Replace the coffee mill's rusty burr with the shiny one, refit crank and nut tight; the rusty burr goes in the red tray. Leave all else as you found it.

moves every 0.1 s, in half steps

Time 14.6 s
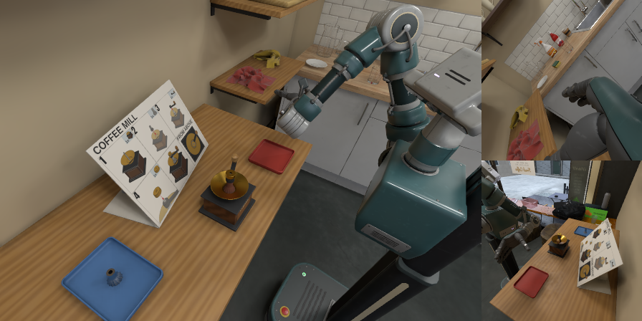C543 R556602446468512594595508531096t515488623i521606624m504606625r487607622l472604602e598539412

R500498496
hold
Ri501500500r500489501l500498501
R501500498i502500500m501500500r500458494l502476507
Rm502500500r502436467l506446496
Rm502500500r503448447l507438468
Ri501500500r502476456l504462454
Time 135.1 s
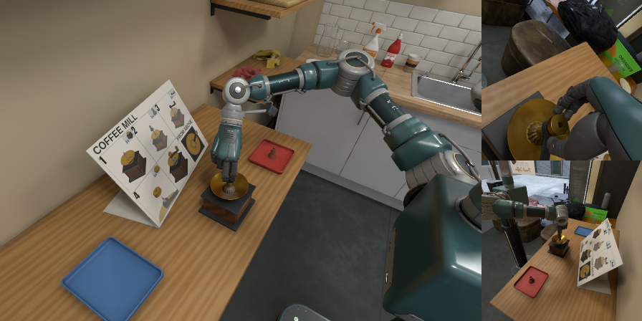C543 R506631372500600500498500400030t514523624i524568625m506568625r490543556l478541551e584567412

R502498497501380498500m500502500r500499502l500499502
R502498497503380499500t501500500i500501500r500498506l500498505e400502440
R502500497503380499500r500498504l500499504
R502498497503378499500m501501500r500497504
R502500497503378499500i500501500r500498504l501500502e437490441
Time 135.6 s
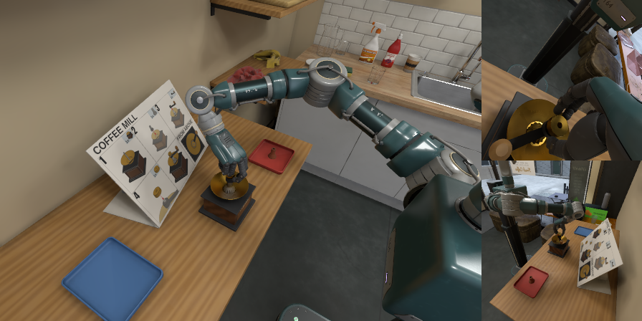C543 R506631372500600499579500439031t515523624i524569625m506570625r490541561l478540555e562570399

R501498498503380499500e452470443
R503498499504380500500l500500502e467456449
R501498498504380500500r500500502l500500502e481444452
R501498498503380499500e497446466
R501496498501380498500r500501501
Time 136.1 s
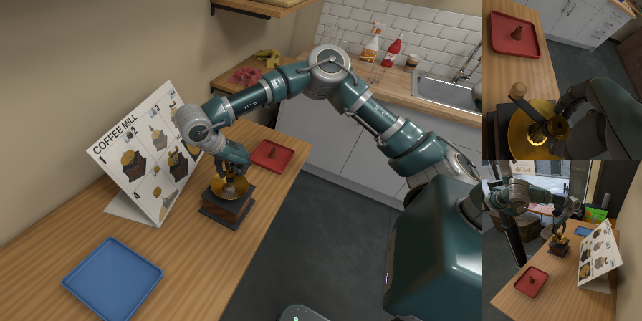C543 R506631372501600500588499547031t515523624i524570625m507570625r490539565l478540558e555559387

R503498499500380500500r500501501l500500501
R500498500500380500500e532470516
R499498497502380501500
R500498496502380501500l501499501
R500500496500382500500
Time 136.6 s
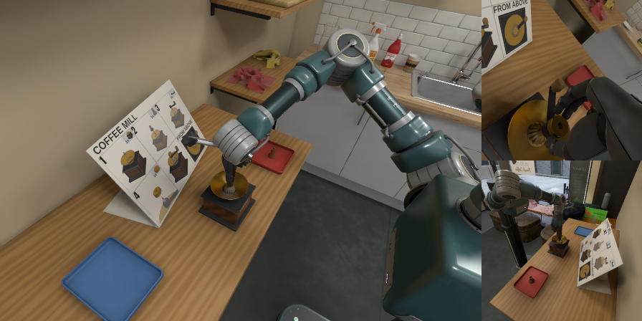C543 R506631372500600500503500600032t515523624i524570625m507570625r490540566l479539559e565552393

R499500497500382500500
R499498497500382500500
R502498497502380501500
R502498497502380501500
R502500497500384500500
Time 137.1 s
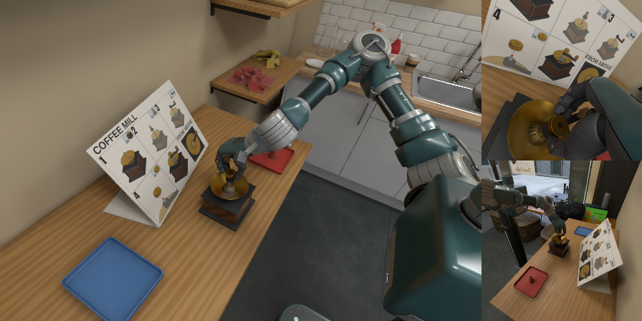C543 R506631372501600501415500553032t515523624i524570625m507570625r490540566l479539560e586555408

R501500498500396500500e582534542
R499500497499406502500
R499498497499424502500
R500498500499456502500
R500500500498484499500
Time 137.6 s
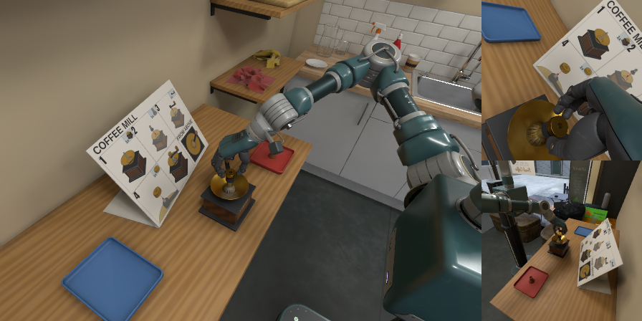C543 R506630372500600501400500493032t515523624i524570625m507570625r490540566l479539560e599561415

hold
hold
Rt500501500m500499500
R501500498500504500500t500505500i500496500m500495500
R502500497500510500500
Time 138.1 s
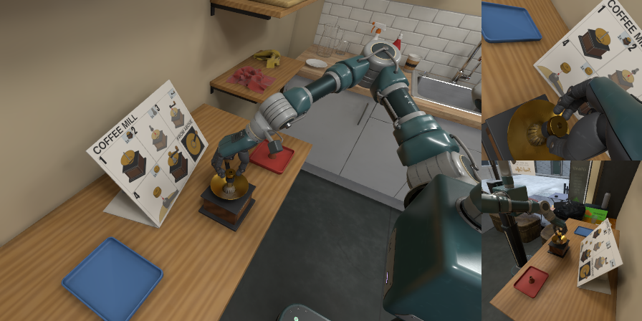C543 R506631372501600500400501494027t515525624i524568625m507568625r490540566l479539560e599561415

R500500496500520500500t500505500i500496500m500495500
R500498496500542500500t500499500i500496500m500495500e483482490
R499500497500566500500i500495500m500499500
R500500496502590501500t501504499i500499500m500498499
R499500497500608500500t501511498i499498499m499496498r500500498l500500498e418468458
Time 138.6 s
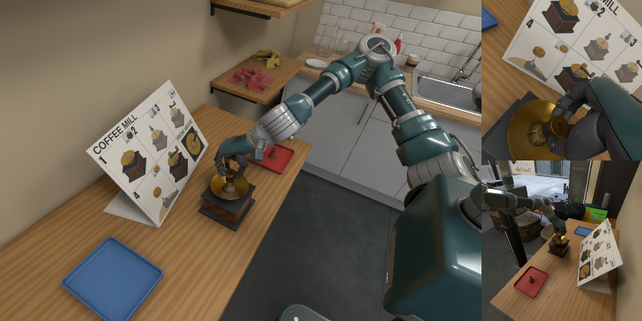C543 R506631372501600500411500545025t514526624i524565626m507566626r490540566l479539560e592557412

R501498498500618500500t502517496i499496498m499493497r500500497
R501498498500622500500t502516496i499494498m499492497l501500497
R498498499501622498500r500500497e403486435
R500498500501622498500r500500497l501501497
R500498500501620498500r500500497
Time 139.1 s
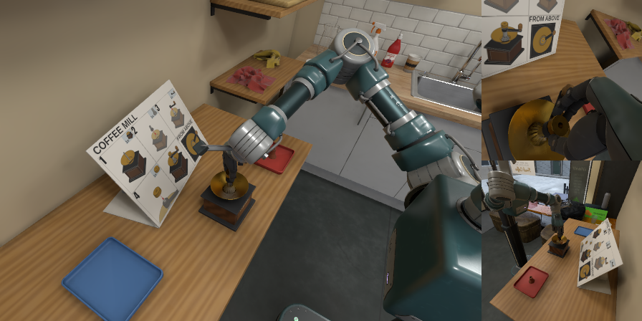C543 R506631372500600500494500600022t514528624i524564625m506565625r490540562l479539555e570552397

R501498498500620500500r500500497l500500498
R503498499500622500500r500500497l500500498e444524461
R503498499500622500500e454514460
R502498497500620500500e463508465
R502498497500620500500r500501498l500501498
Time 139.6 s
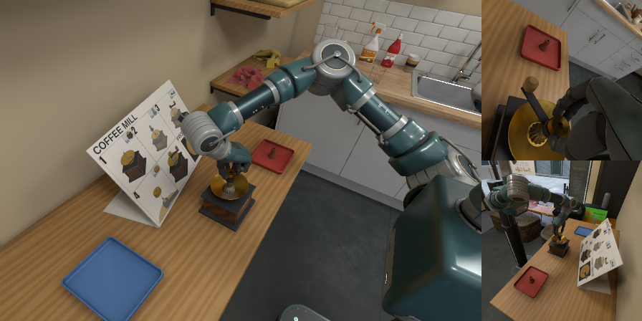C543 R506631372500600501583499556022t514528624i524565625m506565625r491540558l479540553e557556387

R502498497497622501500
R502500497497622501500e497528512
R502500497499620502500r499501499l500501499
R502498497500620500500
R502498497499620502500
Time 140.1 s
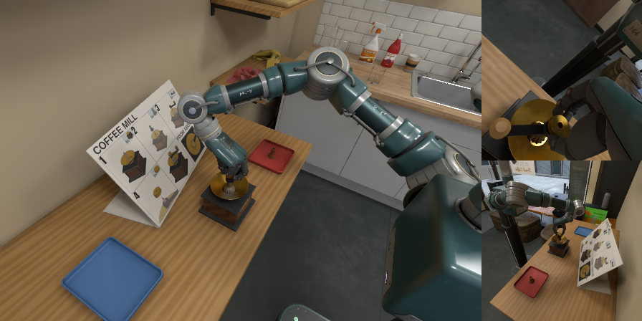C543 R506631372501600500590500456022t514528624i524565625m506565625r490541556l478541551e557561391

R502498497499620502500r500502499
R502498497500620500500
R501498498500620500500
R501498498499620502500e591496559
R502498497499620502500e601502558
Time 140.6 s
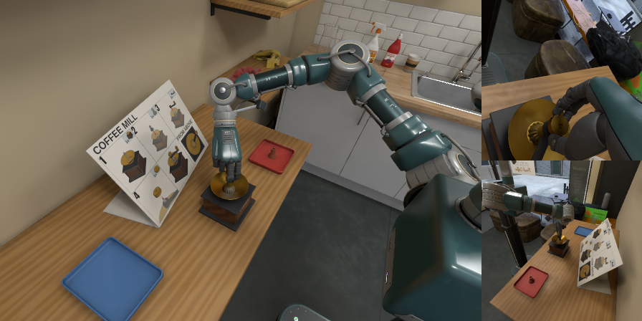C543 R506631372501600500508500400022t514528624i524565625m506565625r490543556l478541551e575560405

R501500498499620502500e601500549
R501498498501618503500e591480529
R500498496501618503500
R500498493501612503500i498493498
R500498496501574503500
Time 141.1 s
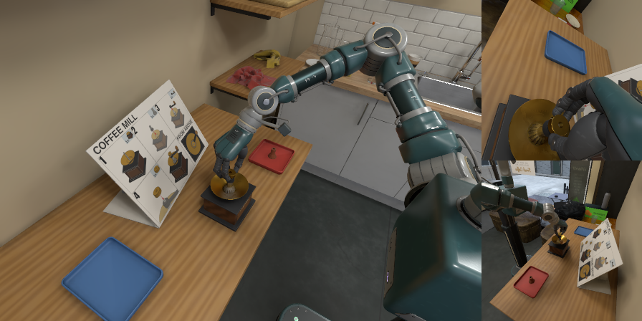C543 R506631372501600500420501439022t514528624i524565625m506565625r490543556l478541551e595550409

hold
R499498497
R499498497500500500500
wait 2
Rt501507498i500496499m500496499
R499498497500496500500t500501500i500501500m500500501
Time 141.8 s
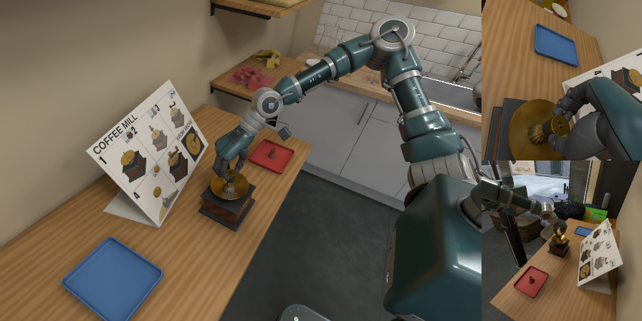C543 R506631372501600500417501444022t514528624i523565625m506565625r490543556l478541551e595545406

R499498497500490500500t500499500m500501500
R502498497500480500500t500499500i500502500m500502500
R502498497502458501500t500499499i500502500m500503499e499566534
R501500498501434498500t500498500i500503500m500503500
R502502501501410498500t500498500i500502500m500503500
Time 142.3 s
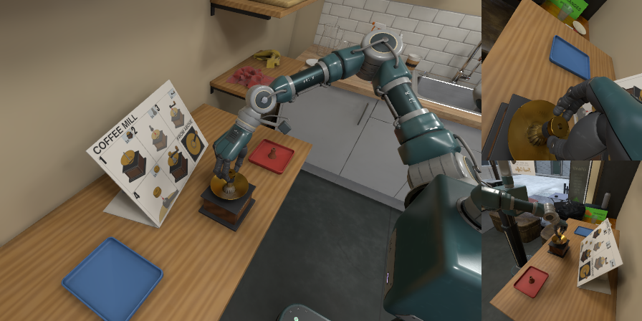C543 R506631372501600501436501423028t514524624i524568625m506568625r490543556l478541551e594556412

R501500498501392498500r500499501l500499501
R500500496500382500500r500499502
R501500494500380500500r500499504l500500503
R501500494500380500500i500501500r500499504l500500503
R503498495501380498500t501500500r500499504l500500503e402506441
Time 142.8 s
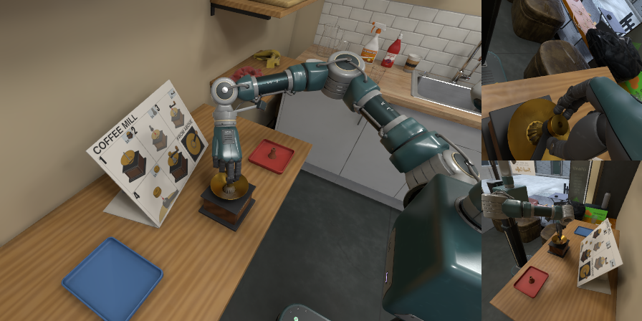C543 R506631372500600500519500402031t514523624i524569625m506570626r490542559l478541553e574569407

R502498497501380498500r500499505l500500503
R502498497503380499500m501500500r500499505
R502500497503380499500r500499503
R502500497504378500500r500500502l500500502e450476443
R501498498504378500500l501498503e464452442
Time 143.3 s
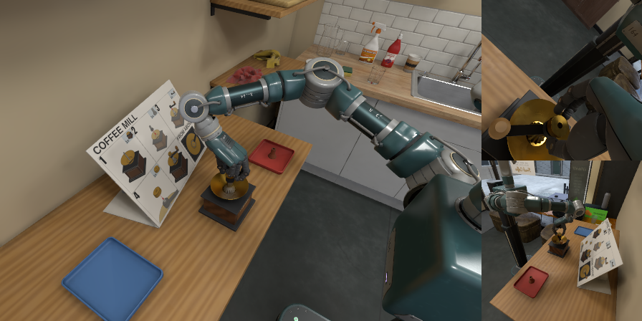C543 R506631372500600499594499466032t515523624i524570625m507570626r490540565l478541556e557568394

R501496498504380500500
R501498498503380499500e495464476
R500500500501380498500e508478498
R500498500501380498500
R501498498502380501500
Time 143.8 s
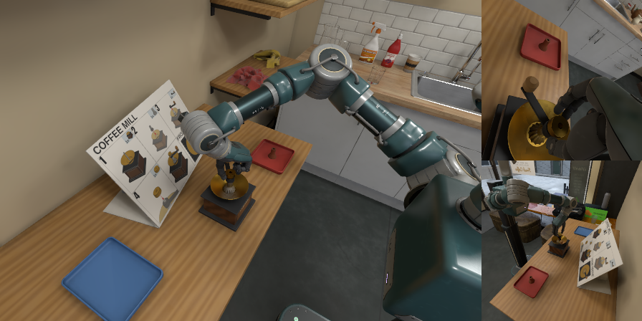C543 R506631373501600500569499572032t515523624i524570625m507570626r490540566l479539559e557559390

R500498496502380501500
R500500496500382500500
R499500497500382500500e563484543
R499498497500382500500
R502498497500380500500
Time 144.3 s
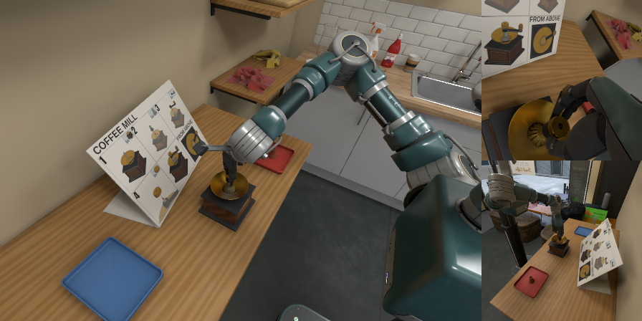C543 R505631373501600500473500596032t515523624i524570625m507570626r490540566l479539559e572554399

R500498496500380500500
R502500497500380500500e600524560
R502500497502384501500
R502498497499394502500
R501500498499406502500
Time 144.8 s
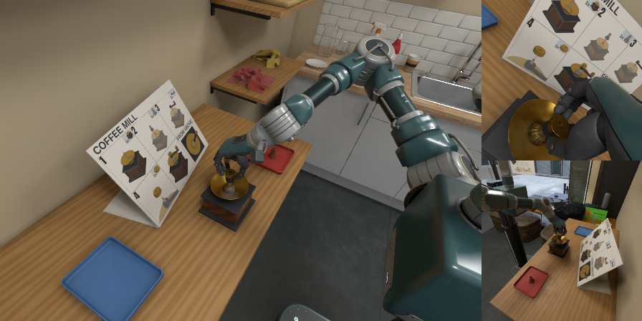C543 R506631372501600501404501528032t515523624i524570625m507570626r490540566l479539559e594560413

R498500499499424502500e544524520
R498500499499456502500
hold
hold
R501498498t500502500m500498500
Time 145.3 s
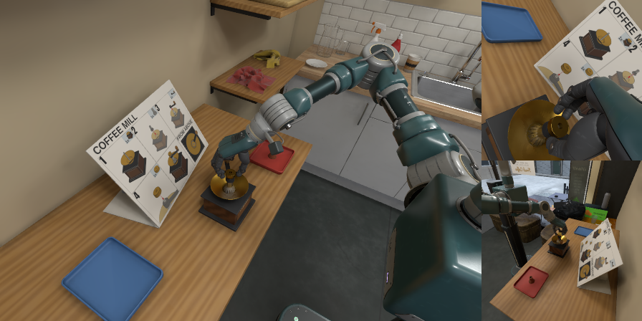C543 R506631372500600501400500493032t515523624i524570625m507570626r490540566l479539559e599563416

R501498498500504500500t500505500i500496500m500494500
R501500498500510500500t500505500
R502500497500520500500t500505500i500496500m500494500
R500500496500542500500t500500499i500496500m500499499
R499500497501566498500t500501500i500501500m500498499e463474481
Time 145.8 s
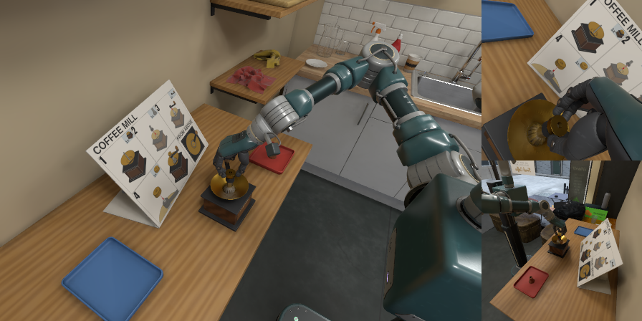C543 R506631372500600500400500508025t514526625i524566625m507566626r490540566l479539559e598562415

R499500497501590498500t501507498i500498499m499495498
R499498497500608500500t502513498i499496499m499493498r500500497l500500498
R500498496500618500500t503516496i499494498m499492497l501500497
R499500497500622500500t503516496r500500497e399476439
R498500499500622500500t503515496r500500497l501501497
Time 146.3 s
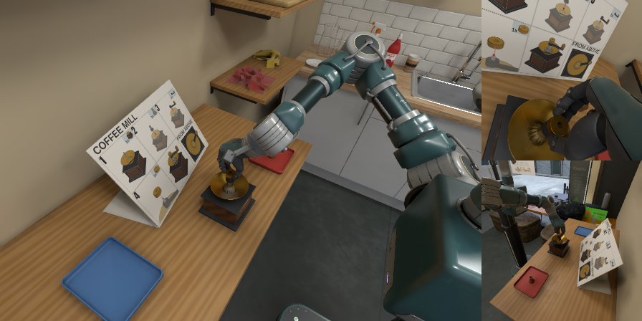C543 R506631372501600500445501583022t514527624i524565625m506564625r490540563l479539557e578555404

R498498499500620500500i499495499r500500497
R500498500501620498500l500500498
R501500498501622498500r500500497l500500498e432514449
R501500498501622498500e443502447
R501498498500622500500e454504455
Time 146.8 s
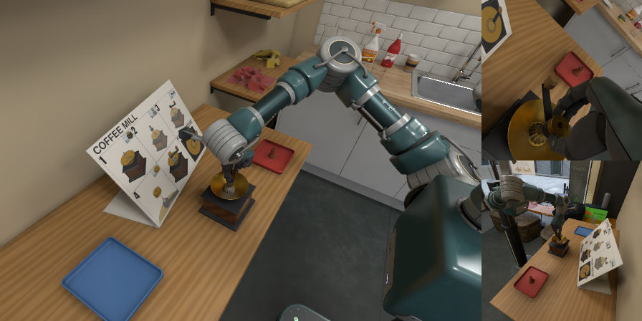C543 R506631372500600501544499590022t514527624i523565625m506564625r491540559l479540553e560555391

R501498498500622500500r499501498l500501498
R501500498497620501500
R501500498497620501500e486532504
R502500497497622501500r500501499l500501499
R502500497500622500500
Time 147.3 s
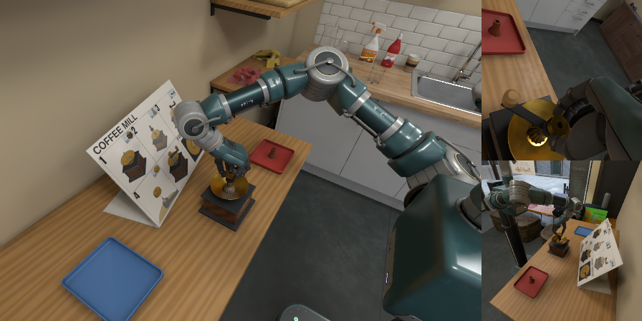C543 R506631372500600501600500508022t514527624i523565625m506564625r490541557l478541551e555561388

R501500498499622502500
R501500498499622502500r500502499
R501500498496622502500
R501500498496622502500
R501498498496622502500
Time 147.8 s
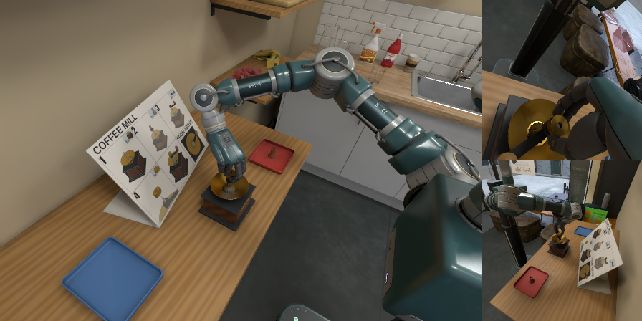C543 R506631372501600501557501418022t514527624i523565625m506564625r490543556l478542551e566563400

R501498498499622502500
R503500499499622502500
R503500499499622502500e601486542
R501498498498622503500
R501498498498620503500
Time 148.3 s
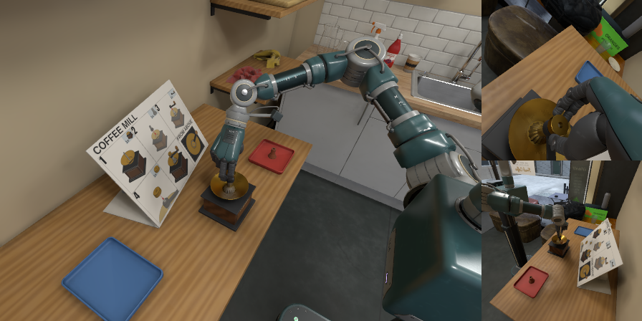C543 R506631372502600501468502405022t513528624i523565625m506565625r490543556l478542551e589558411

R500498496498612503500
R500498496498574503500i499493498
R500498496501532503500
hold
hold
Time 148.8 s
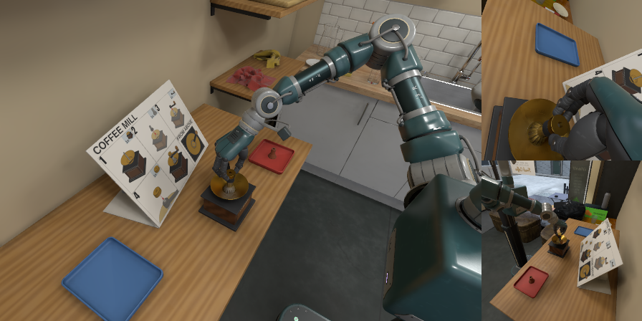C543 R506632372501600501417501444022t514528624i523565625m506565625r490543556l478542551e595545405

Rt503510498i499495499m500494499
R500498496500498500500t501504499i500498499m500498499
R500498496500492500500t500499500i500501500m500501500
R502498497500480500500t500499500m500502500e504540525
R502498497500458500500t500499500i500502500m500502500e502580545
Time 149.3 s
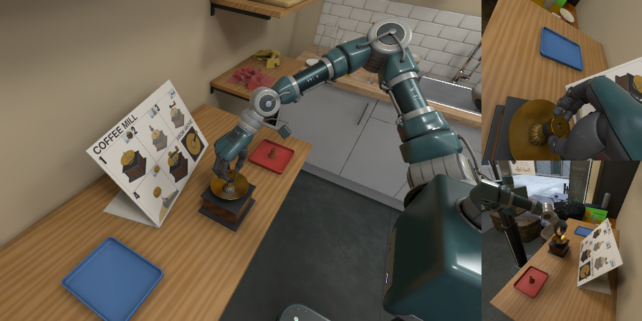C543 R506631372501600501423501436026t513525624i524566625m506567626r490543556l478542551e595547407

R502500501500436500500t500499500i500503500m500503500
R501502503500410500500t500498499
R498500499500392500500i500501500
R499500495500382500500t500499500
R501498494500380500500m500501499r500499502l500499501
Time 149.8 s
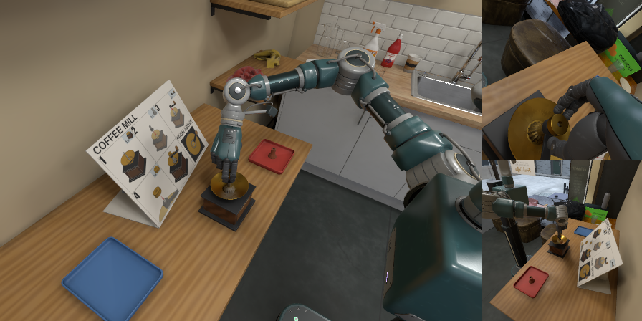C543 R506631372500600500487500401030t513523624i524569625m506569626r490543556l478542551e584566412

R503500495501380498500
R502500497501380498500t501500500i500501500m500501500r500498506l501498505e402508441
R502500497503380499500r500499504l501499504
R502498497503378499500t501500500m501500500
R502498497503378499500r500498503l500500502
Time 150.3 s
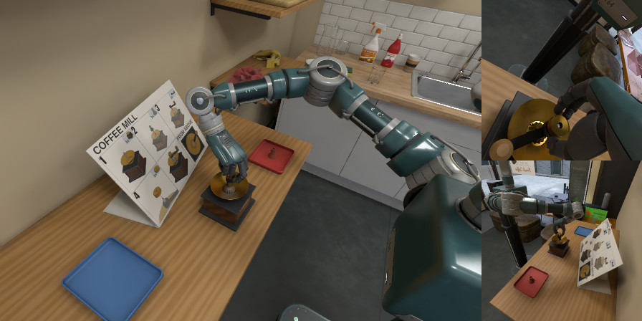C543 R506631372500600499585499448031t514523624i524570625m506570625r490541561l479540555e562569399

R502498497503380499500r500498504e450476443
R501498498504380500500l500500502e466454446
R501496498504380500500r500500502l500500502e481450457
R501498498503380499500r500501501e494450466
R500498500502380501500r500501501l500500502e507448479
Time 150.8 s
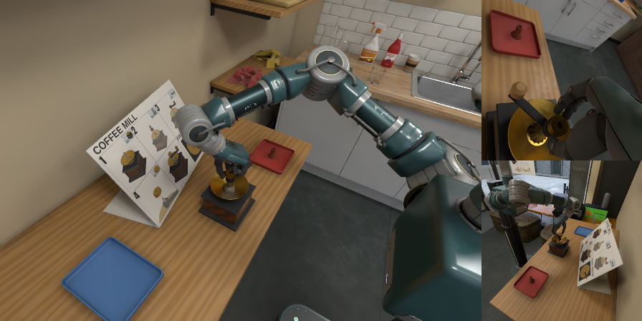C543 R506631373500600500588500547031t514523624i524570625m507570625r490540565l478539558e555560388

R500498500500380500500
R501498498501380498500l501500501
R499500497501380498500e542472524
R500500496502380501500e552482539
R500498496500382500500
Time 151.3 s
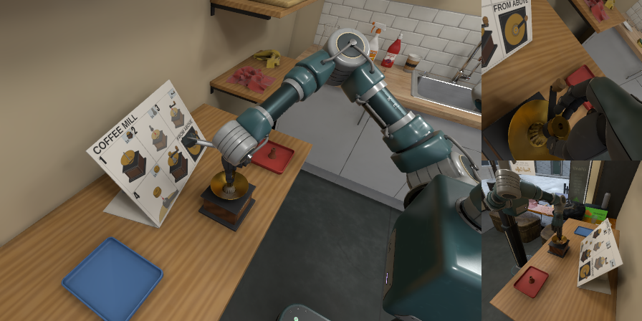C543 R506631373501600500503500600031t515523624i524570625m507570625r490540566l479539559e564551392

R500498496500382500500
R499498497500382500500
R502500497500380500500
R502498497500380500500e600526562
R502498497499384502500
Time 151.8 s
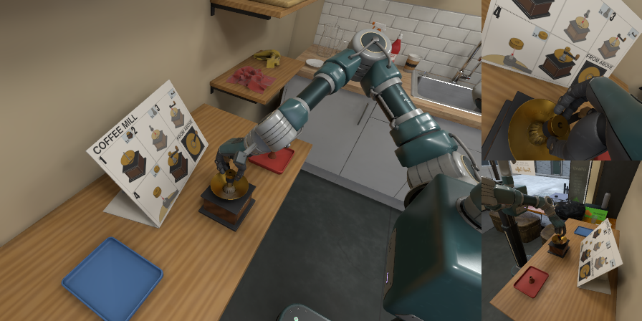C543 R506631372502600501415501553031t515523624i524570625m507570625r490540566l479539559e585554407

R501498498499396502500
R501500498499406502500e563530531
R499500497499424502500
R498498499499456502500
R500500500500484500500
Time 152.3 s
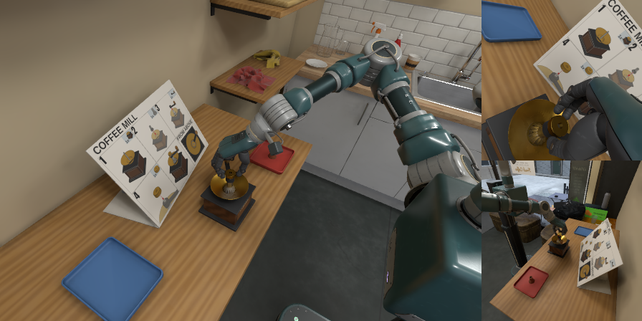C543 R506631372501600501400501494031t515523624i524570625m507570625r490540566l479539559e599560415

hold
hold
Rt500501500
R502500497500504500500t500505500i500497500m500496500
R500500496500510500500
R500500496500520500500t500504500i500497500m500496500
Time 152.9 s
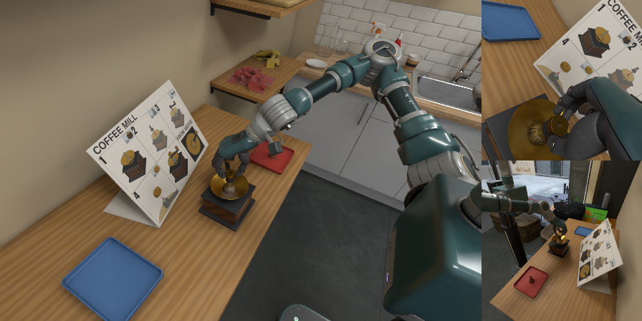C543 R506631372501600501400501494027t515526624i524568625m507568625r490540566l479539559e599560414

R499498497500542500500t501499500i500497500m500496500
R499498497500566500500t501499500i500497500m499500500
R500500496500590500500t501504499i499500500m500499500e442470469
R500500496500608500500t501511498i499499500m500497499r500500498l500500499
R499498497500618500500t501516496i499497499m500494498r500500497l500500497
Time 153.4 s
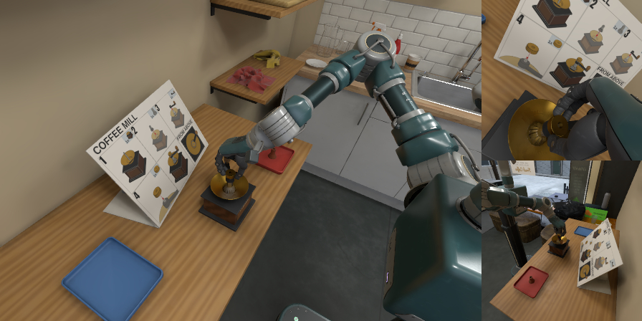C543 R506631372501600500416501554024t514527624i523567625m506566625r490540566l479539559e588554409

R498498499500622500500i500494498m500494497e400476438
R498500499500622500500t503515496i500493498m499493497r500500497l501500497
R500498500503620499500r500500497
R500498500501620498500i499495499l501501498
R501498498501622498500m500494498r500500497l500500498e432516449
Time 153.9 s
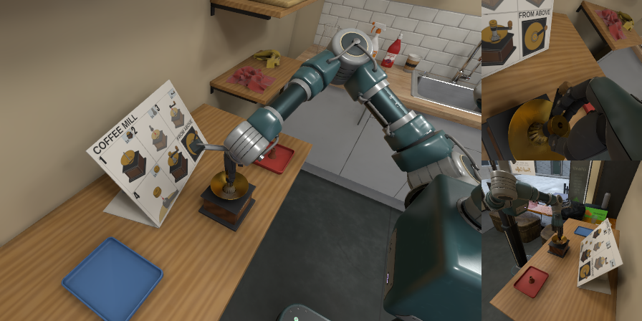C543 R506631372500600500503500600022t513528624i524565625m506565625r490540561l479540555e566552394

R503500499500622500500l500500498
R503498499500622500500
R503500499498620499500r500501498l500501498
R503500499498620499500e475532491
R504500498497622501500
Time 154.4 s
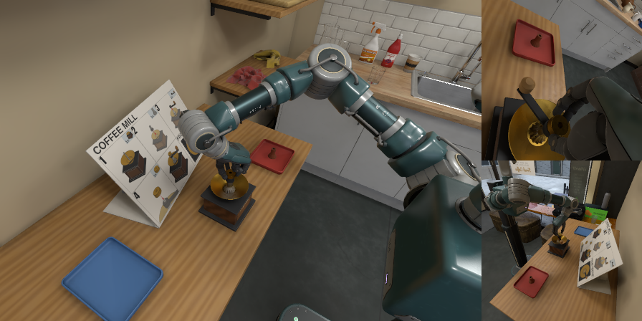C543 R506631372501600501588499548022t514528624i524565625m506565625r491541558l479541552e556559388

R502500497499622502500r499501498l500501499
R502500497497622501500
R502500497497622501500e522518534
R502500497497622501500
R502500497499622502500t502515496r500502499
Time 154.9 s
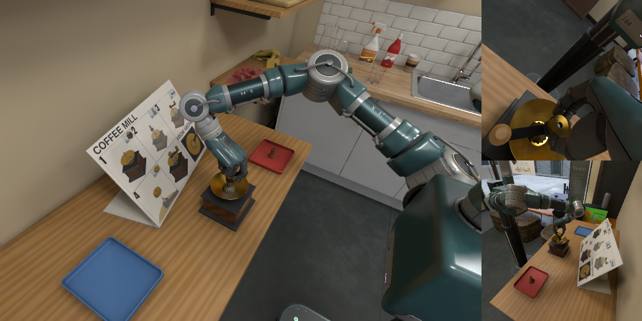C543 R506631372501600501585500448022t514528624i524565625m506565625r490542556l478542551e560564394

R501500498497622501500
R501498498496622502500e579486555
R501500498498622503500e593486556
R502500497499622502500e599488552
R501500498499622502500e602496547
